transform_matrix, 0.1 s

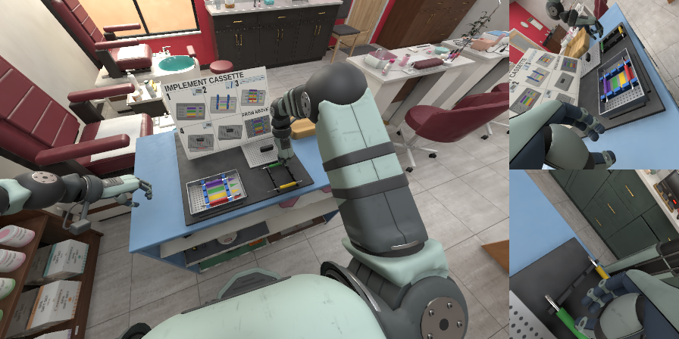R 516 -240 76, 27 2 -96, -96 -7 -27, 14, tips 12 26 105, 20 52 106, 6 52 106, -8 34 55. L 425 241 143, 0 0 -100, -58 82 0, 22, tips 12 -22 105, 20 -57 105, 6 -57 106, -8 -34 55. Base. Camera 125 -18 594, 57 -16 -81, -26 -96 0
right matrix: 0.078 -0.961 0.265 0.516 -0.997 -0.075 0.020 -0.240 0.000 -0.266 -0.964 0.076; gripper: 0.014; thumb: 0.012 0.026 0.105; index: 0.020 0.052 0.106; middle: 0.006 0.052 0.106; ring: -0.008 0.034 0.055
left matrix: -0.816 -0.578 0.001 0.425 -0.578 0.816 0.001 0.241 -0.002 0.001 -1.000 0.143; gripper: 0.022; thumb: 0.012 -0.022 0.105; index: 0.020 -0.057 0.105; middle: 0.006 -0.057 0.106; ring: -0.008 -0.034 0.055
base: 0.000 0.000 0.000

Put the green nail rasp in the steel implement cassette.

right matrix: 0.076 -0.961 0.266 0.518 -0.997 -0.073 0.020 -0.238 0.000 -0.267 -0.964 0.069; gripper: 0.016; thumb: 0.012 0.024 0.105; index: 0.020 0.054 0.106; middle: 0.006 0.054 0.106
left matrix: -0.816 -0.578 0.001 0.425 -0.578 0.816 0.002 0.241 -0.002 0.001 -1.000 0.143; gripper: 0.023; ring: -0.008 -0.034 0.054
